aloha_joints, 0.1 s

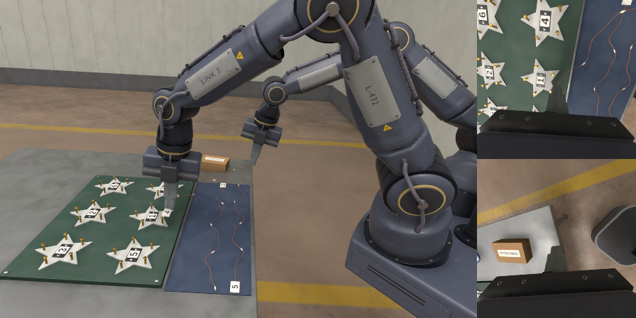R joints -38 65 4 65 -26 54 103, 517 177 889, 17 11 -98, -74 -64 -20, 0. L joints 40 21 4 94 -21 48 -63, 408 505 909, 11 5 -99, -60 -80 -11, 0. Torso joints 489. Camera -129 753 1277, 71 -57 -41, -61 -79 5
[0.695, 0.360, 0.065, 1.642, -0.366, 0.835, -1.100, 0.00, -0.665, 1.135, 0.073, 1.131, -0.445, 0.939, 1.799, 0.00, 0.489]

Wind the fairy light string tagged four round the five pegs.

[0.636, 0.437, 0.092, 1.557, -0.400, 0.799, -1.110, 0.00, -0.674, 1.017, 0.011, 1.363, -0.471, 0.751, 1.913, 0.00, 0.489]
